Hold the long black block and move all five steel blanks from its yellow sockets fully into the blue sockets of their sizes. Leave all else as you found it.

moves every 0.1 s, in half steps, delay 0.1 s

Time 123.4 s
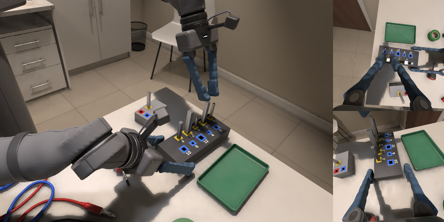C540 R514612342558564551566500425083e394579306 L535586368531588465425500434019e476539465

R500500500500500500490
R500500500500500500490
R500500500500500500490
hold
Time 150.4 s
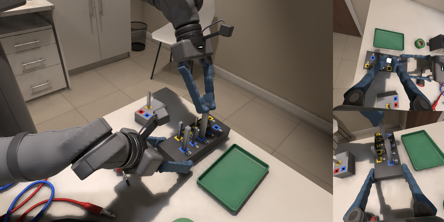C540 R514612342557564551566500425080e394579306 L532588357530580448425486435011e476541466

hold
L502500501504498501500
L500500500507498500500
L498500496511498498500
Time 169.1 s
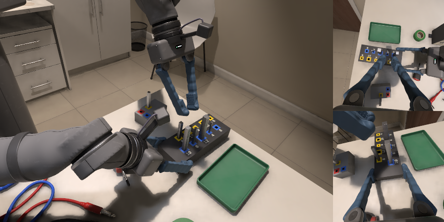C540 R514612342558564551566500425080e394579306 L519587353533587463425500434017e477534459

L490530497
L498520499
L500512500
L500506500
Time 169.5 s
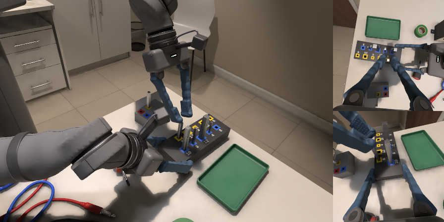C540 R514612342558564551566500425080e394579306 L517591352531588465425500434017e477535456

hold
L500502500
hold
hold
L500506500
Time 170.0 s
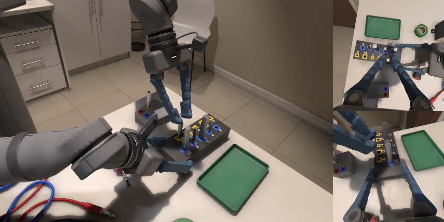C540 R514612342557564551566500425080e394579306 L517592352531588465425500434017e477535456

L500514500
L500526500
L498534499
L498534499
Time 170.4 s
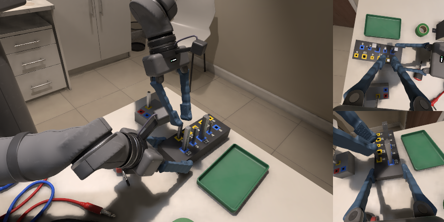C540 R514612342557564551566500425080e394579306 L517594352531588465425500434017e477536456

L500526500
L500518500
L500512500
hold
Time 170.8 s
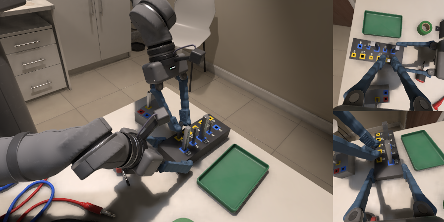C540 R514612342558564551566500425080e394579306 L517598352531588465425500434017e476539456

hold
hold
L500500500500500500483
hold
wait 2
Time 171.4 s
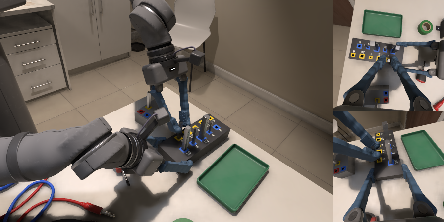C540 R514612342557564551566500425080e394579306 L517599352531588465425500434015e476539456

hold
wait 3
L500494500
L500488500
L500480500
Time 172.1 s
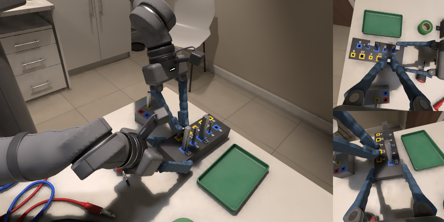C540 R514612342557564551566500425080e394579306 L517599352531588465425500434006e476539456

L500472500
L500458500
L500450500
L500452500
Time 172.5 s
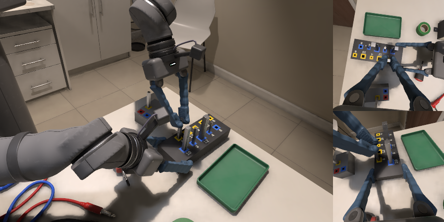C540 R514612342558564551566500425080e394579306 L517595352531588465425500434006e476537456

L500464500
L500478500
hold
hold
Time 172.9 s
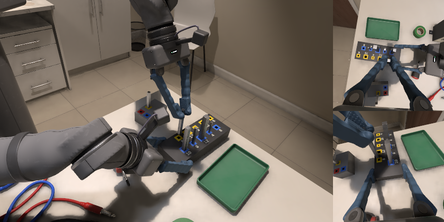C540 R514612342558564551566500425080e394579306 L517588352531588465425500434006e477533456

hold
L512498497494500501500
L528500496489500502500
L550500513483500502500
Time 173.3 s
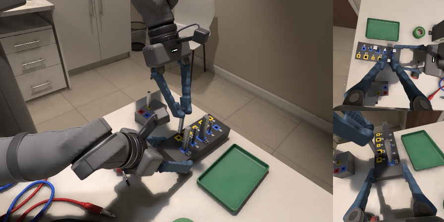C540 R514612342558564551566500425080e394579306 L518588352531588464425499434006e477533456

L563500535480500500500
L574500558477500500500
L574500568477500500500
L576500572480500500500
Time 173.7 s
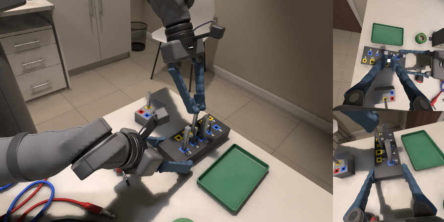C540 R514612342558564551566500425080e394579306 L528588357530584455425491434006e477537463

L575502570480500500500
L572506547479500502500
L565514524479500502500
L546520505484500501500
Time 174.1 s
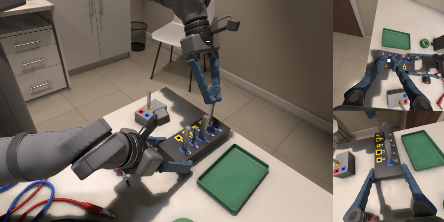C540 R514612342558564551566500425080e394579306 L540588367529579446425483436006e476541473

L526524499
L511522498
L503518500498498499500
L501512498
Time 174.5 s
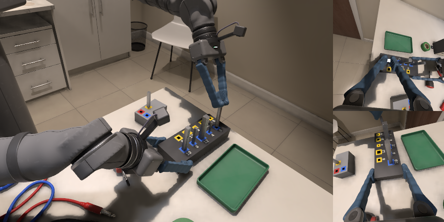C540 R514612342558564551566500425080e394579306 L544592367529576441425480437006e474545472

L500508500
L500504500
hold
hold
hold
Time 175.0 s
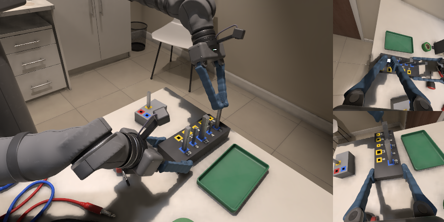C540 R514612342558564551566500425080e394579306 L544593367530575441426480436006e474545472

L500500503
L499500504
L500500507
L500500507
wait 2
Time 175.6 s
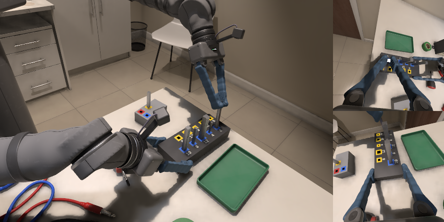C540 R514612342558564551566500425080e394579306 L544593368530575441425480436007e474545473

L500500500504498501500
L501500498510498500500
L499500494517498500500
L499500492521500498500
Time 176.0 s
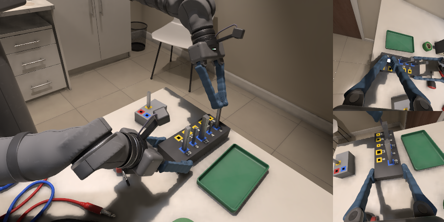C540 R514612342557564551566500425080e394579306 L544593368530577444426482435007e475544472

L499500492523500500500
L499500492523500500500
L499500492523500500500
L498502489522500497500
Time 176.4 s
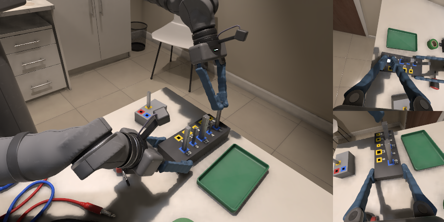C540 R514612342557564551566500425080e394579306 L544593367530582452426489434007e476540467

L498504486521500498500
L499504484520502497500
hold
hold
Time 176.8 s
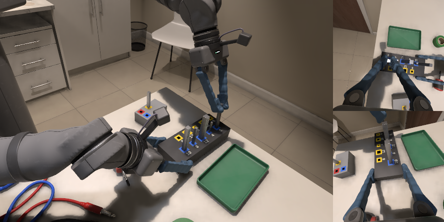C540 R514612342557564551566500425080e394579306 L544594365531588464425498433007e477534458

hold
hold
L501506498
L501514496
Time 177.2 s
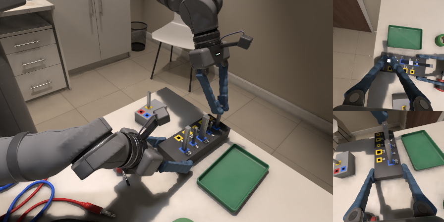C540 R514612342557564551566500425080e394579306 L544594364531588465425500434006e477534457

L501522496
L500524497
L501522498
L500520500500500500513
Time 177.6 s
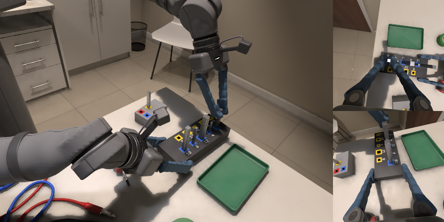C540 R514612342557564551566500425080e394579306 L544597364531588465425500434006e477535456

L500514500
hold
hold
hold
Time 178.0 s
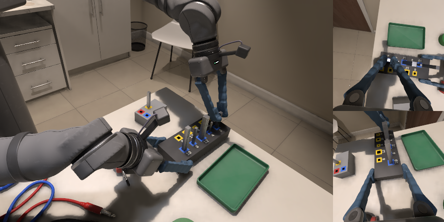C540 R514612342557564551566500425080e394579306 L544599364531588465425500434019e476537456

hold
hold
hold
R500500500500502500525 L500492500e500504500
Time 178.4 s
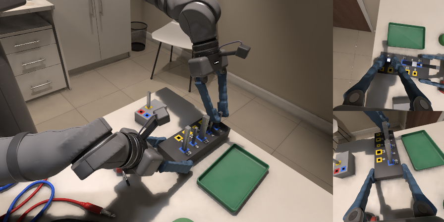C540 R514612342557564551566500425080e394579306 L544599364531588465425500434020e476537456

L500482500
L500466500
L500450500
R495494496 L500430500
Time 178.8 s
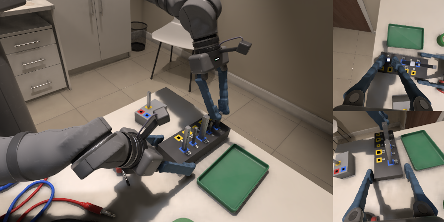C540 R514612342558564550565500424105e394580306 L544595364531588465425500434020e477535456

R487486490 L498416503500500500540
R479472482 L496412519500500500540
R469458474 L488418539500500500540
R461438465 L483432560500500500540
